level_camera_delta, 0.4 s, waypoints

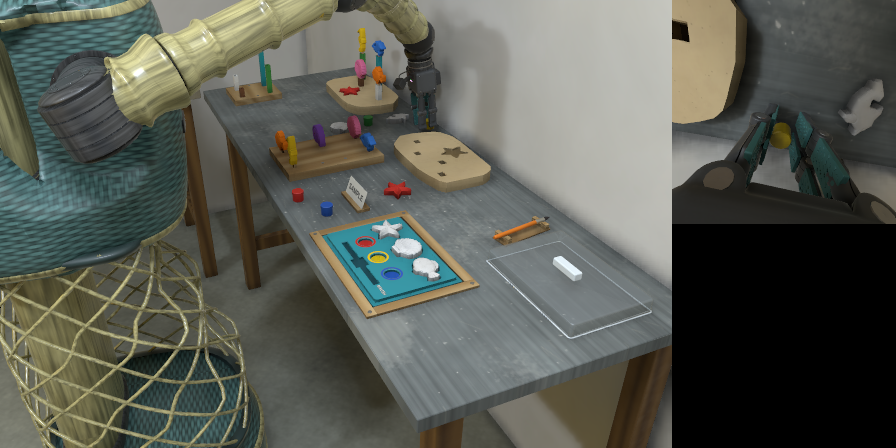R 218 684 1671, 11 99 2, -26 1 97, 26. Base. Camera 1497, -2 52 86, 100 4 0

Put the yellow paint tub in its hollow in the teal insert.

R499458497500500500497 B500500500
